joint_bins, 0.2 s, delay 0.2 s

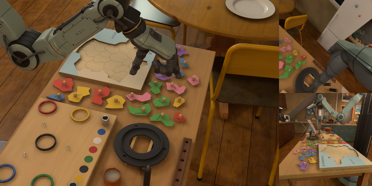R joints 12 32 103 7 -98 -9, 709 -88 294, 0 0 -100, 100 0 0, 81, tips 20 -13 147, 20 120 150, 8 53 96, -13 49 84. Torso joints 682. Base. Camera 690 -954 1019, -2 73 -68, 100 7 4

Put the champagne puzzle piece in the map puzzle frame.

127 127 128 126 129 130 165 128 132 129 128 122 129 128 128 128 128 128 128 128 128 128 128
